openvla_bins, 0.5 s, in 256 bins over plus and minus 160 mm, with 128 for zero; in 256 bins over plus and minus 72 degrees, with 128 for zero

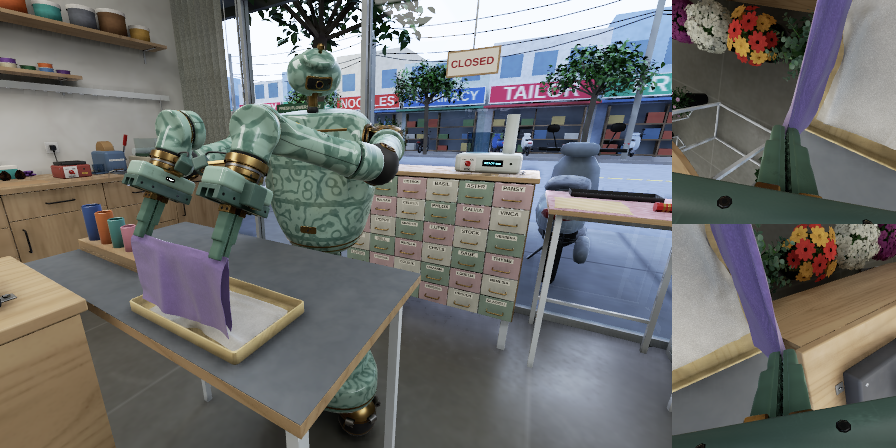R -363 14 589, -27 95 -15, -46 -26 -85, 2. L -179 44 482, -25 96 -14, 45 24 86, 2. Base. Camera 346, -1 -96 -28

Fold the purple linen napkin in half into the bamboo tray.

129 142 134 128 128 128 0 129 143 134 128 128 128 0 128 128 128
